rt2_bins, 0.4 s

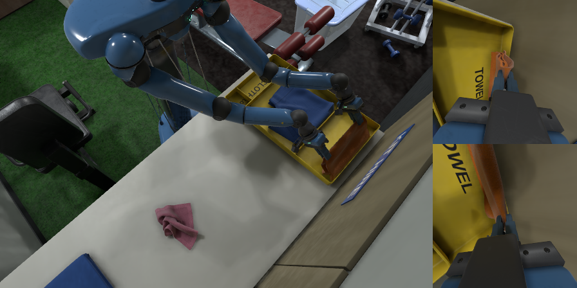R 786 164 115, 78 10 -62, 63 -5 78, 8. L 788 403 116, 72 7 -69, 69 -4 72, 9. Base. Camera 783 -437 1206, -31 26 -91, 70 71 -4

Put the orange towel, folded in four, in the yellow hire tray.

0 109 128 114 124 143 127 243 109 128 114 128 139 128 243 128 128 128
